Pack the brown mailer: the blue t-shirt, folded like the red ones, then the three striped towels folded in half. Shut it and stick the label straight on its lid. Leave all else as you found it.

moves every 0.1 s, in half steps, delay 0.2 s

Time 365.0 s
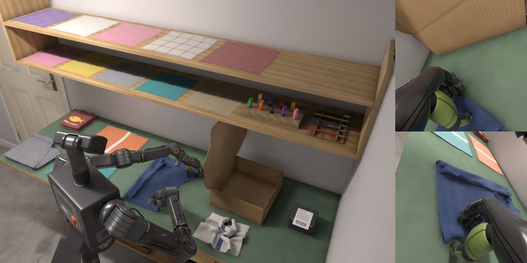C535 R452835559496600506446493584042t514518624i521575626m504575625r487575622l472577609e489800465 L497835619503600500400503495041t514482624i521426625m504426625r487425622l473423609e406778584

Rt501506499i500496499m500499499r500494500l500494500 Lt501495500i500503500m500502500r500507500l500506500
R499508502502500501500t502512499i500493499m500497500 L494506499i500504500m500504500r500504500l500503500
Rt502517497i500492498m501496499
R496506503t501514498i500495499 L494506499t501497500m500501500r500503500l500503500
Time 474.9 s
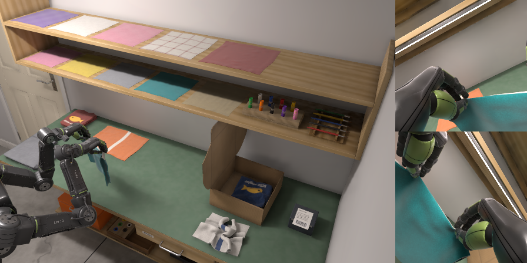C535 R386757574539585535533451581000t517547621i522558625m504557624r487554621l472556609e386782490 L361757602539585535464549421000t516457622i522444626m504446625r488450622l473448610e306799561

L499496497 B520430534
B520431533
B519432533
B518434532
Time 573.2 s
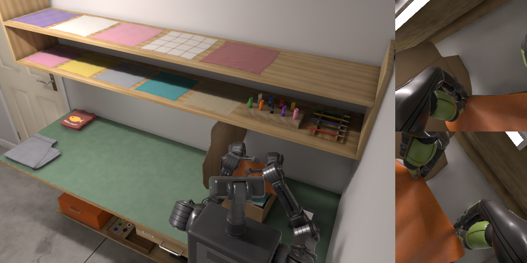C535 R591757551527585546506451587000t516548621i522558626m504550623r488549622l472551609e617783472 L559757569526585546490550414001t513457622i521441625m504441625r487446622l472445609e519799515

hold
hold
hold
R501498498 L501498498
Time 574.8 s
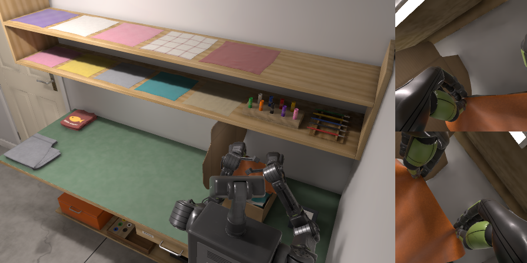C535 R591757552526585546506451587000t516548621i522558626m504550623r488549622l472551609e617783472 L560757569526585546490550414001t513457622i521441625m504441625r487446622l472445609e519799516

hold
hold
hold
hold
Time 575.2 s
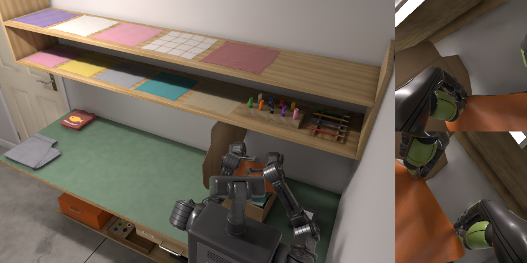C535 R591757552526585546506451587000t516548621i522558626m504550623r488549622l472551609e617783472 L559757569526585546490550414001t513457622i521441625m504441625r487446622l472445609e519799516

hold
hold
hold
hold
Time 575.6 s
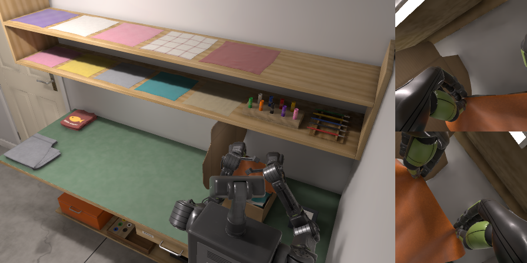C535 R591757552526585546506451587000t516548621i522558626m504550623r488549622l472551609e617783472 L559757569526585546490550414001t513457622i521441625m504441625r487446622l472445609e519799516

hold
hold
hold
hold
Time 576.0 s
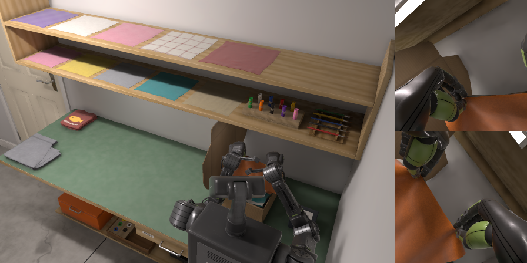C535 R591757552526585546506451587000t516548621i522558626m504550623r488549622l472551609e617783472 L559757569526585546490550414001t513457622i521441625m504441625r487446622l472445609e519799516

hold
hold
hold
hold
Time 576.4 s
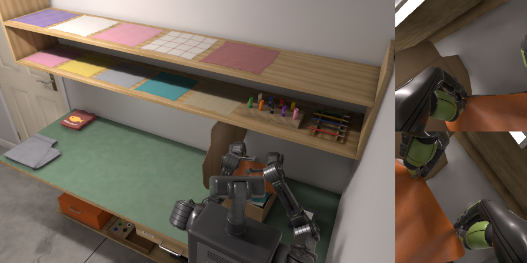C535 R591757552526585546506451587000t516548621i522558626m504550623r488549622l472551609e617783472 L559757569526585546490550414001t513457622i521441625m504441625r487446622l472445609e519799516

hold
R499498502 L497498501e492498507
R495498509e510488503 L495498509e482496513
R490500517e515476506 L491500520502498501500e470492522
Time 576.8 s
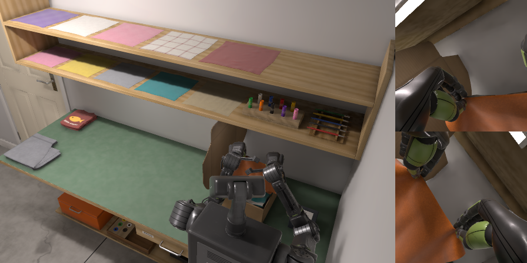C535 R591757552526585546506451587000t516548621i522558626m504550623r488549622l472551609e617783472 L559757569526585546490550414001t513457622i521441625m504441625r487446622l472445609e518799516

R489502528e517472507 L489500528e460490526
R487504536502498501500e509472509 L490502535502496501500e455488528
R488502542e499478511 L489502540502496501500e456486526
R491504541e489486512 L491506541501496503500e468490517
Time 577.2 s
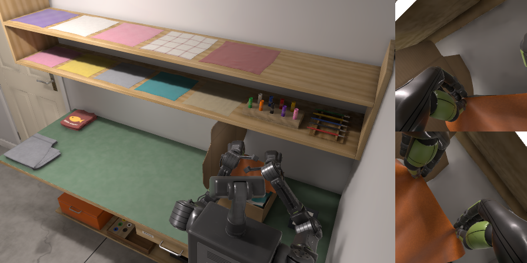C535 R589758557526585546506451587000t516548621i522558626m504550623r488549622l472551609e620777474 L558757575525585547491550414001t513457622i521441625m504441625r487446622l472445609e510797521

R492506539501498503500e494482510 L494506540
R497506537e504474509 L497506537503498502500
R503506536e503480506 L503506536503496502500
R507508536e503480506 L508508534501496503500
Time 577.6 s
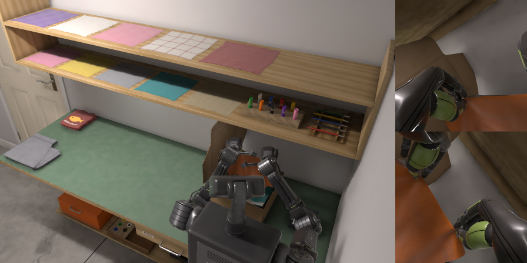C535 R587759566525585546506451587000t516548621i522558626m504550623r488549622l472551609e619772477 L555759584522585548493551414001t513457622i521441625m504441625r487446622l472445609e505795524

R510510535502498501500e509476505 L513508535501498503500
R516510537e504480505 L516510534503500504500
R516510537e497486505 L517510535
R515512538499500502500e493482508 L518512537501500503500
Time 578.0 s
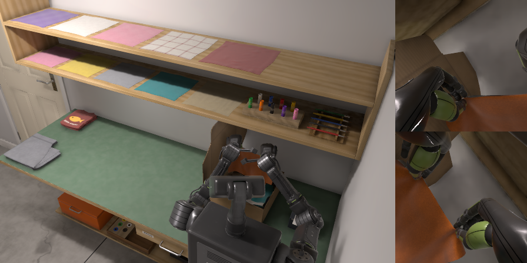C535 R588762575524585547506451587000t516548621i522558626m504550623r488549622l472551609e619768478 L557762593519585549493551414001t513457622i521441625m504441625r487446622l472445609e506794525

R515514538e499476506 L518514537501500503500
R516516537e501472507 L519516536503500504500
R518518533e502474505 L518518533
R517518530e499474506 L516518529501500503500
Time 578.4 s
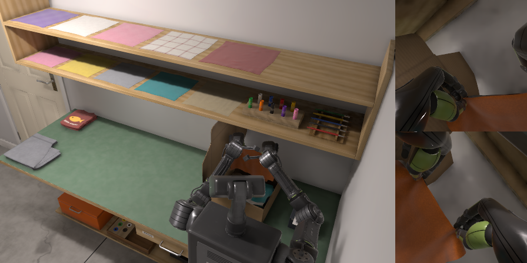C535 R592765584524586546506451587000t516548621i522557626m504550623r488549622l472551609e619763480 L561765602517585549492551414001t513457622i521441625m504441625r487446622l472445609e507792526

R515520527e496476507 L516520525
R514526524499500502500e493480508 L517524523e500494504
R513530521e492486507 L516530520e495496504
R511536517499500502500e491492504 L511536517499500502500
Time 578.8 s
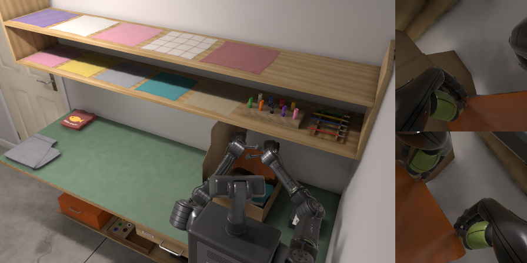C535 R595770591524586546506452587000t516548621i522557626m504550623r488549622l472551609e618758481 L564770609516586549491551414001t513457622i521441625m504441625r487446622l472445609e508791527

R509536512e493492505 L508540514
R506540506e496496503 L504540505
R501540498500500500500e497502501 L502540497
R500540491e500506500 L498538492
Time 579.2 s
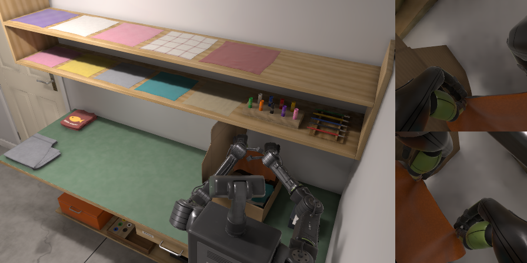C535 R597778596523586545506453588000t516548621i522557626m504550623r488549622l472551609e617756482 L566779613515586549490550414001t513457622i521441625m504441625r487446622l472445609e507792526

R498540487e504504497 L495538488
R494540483 L493536484e498528478
R491536479 L490536481e498530474
R490534474 L489534475500498500500e490528476
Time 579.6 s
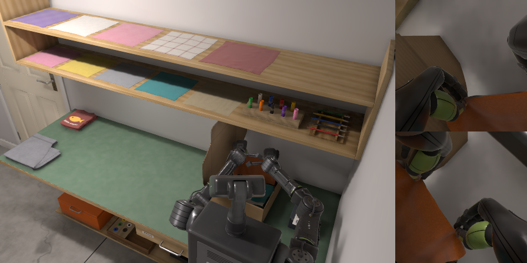C535 R597788594523586545507453588000t516548621i522557626m504550623r488549622l472551609e619758481 L565788612515586549490551414001t513457622i521441625m504441625r487446622l472445609e505798522

R487530470 L486530472
R485532469 L484532471
R483528468 L483528470
R485530469497500501500 L483528470497500501500
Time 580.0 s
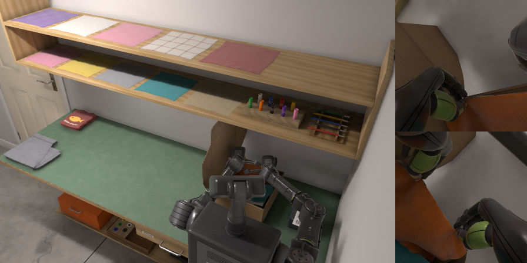C535 R594796589523586545506453588000t516548621i522557626m504550623r488549622l472551609e621763478 L563796607515586549491551414001t513457622i521441625m504441625r487446622l472445609e501804516

R485528469496500503500 L485528469496500503500
R485528469496500503500 L485526469496500503500
R485526469 L483526468
R484526466497500501500 L483524468497498501500
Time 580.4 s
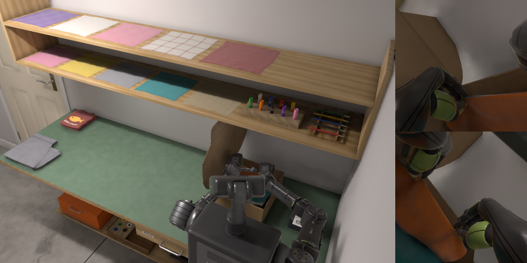C535 R590802583522587543507454589000t516548621i522557626m504550623r488549622l472551609e623768476 L559802601514587548490549413001t513457622i521441625m504441625r487446622l472445609e497809511

R483524465496500503500 L483524468496498503500
R483522465496500503500 L482522467496500503500i500511497
R483522465495500502500 L482522467496500503500
R483522465492500502500 L482520467493498505500
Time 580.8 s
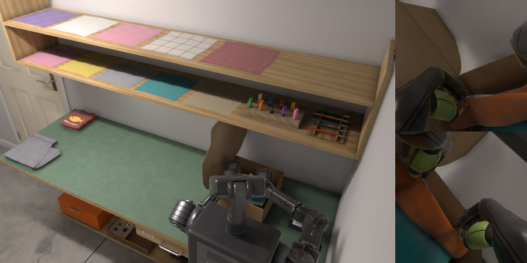C535 R587808576521589541507456590000t516548621i522557626m504550623r488549622l472551609e625772474 L556808594513588546490547412001t513457622i521441625m504441625r487446622l472445609e493813506

R484520466490500506500 L484520466490498506500t503487495m500506498r500501500
R484518466489500508500 L484520466487500507500
R483518465487500507500 L483518465487500507500i499511496l501501500e485504494
R484514466488500505500 L483514468490498506500t503486495r500501500
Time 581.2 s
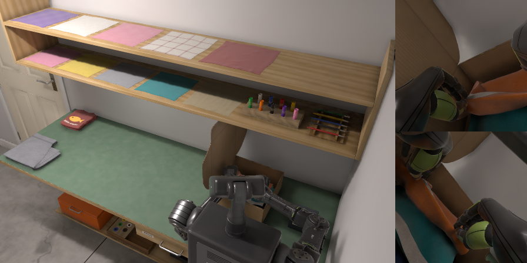C535 R583814569518592536509462592000t516548621i522557626m504550623r488549622l472551609e626775472 L552814587510591541490542410001t514458622i521442625m504441625r487446622l472445609e490815502

R486510472491500504500 L486512472491498504500
R491506479494500503500 L491506479494500503500
R494504485496500503500 L496502486496500503500m501506497
L499500493l500501500
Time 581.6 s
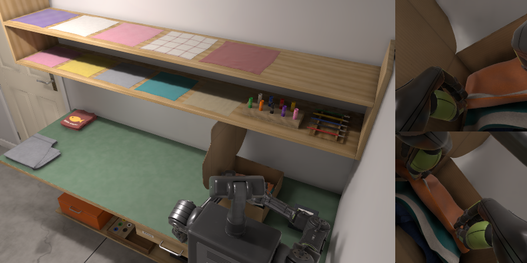C535 R579817563515595529510470595000t516548621i522557626m504550623r488549622l472551609e626776471 L548817581506594533489534407001t514458622i521442625m504441625r487448622l473445609e487816500

L500498496499500502500
hold
hold
hold
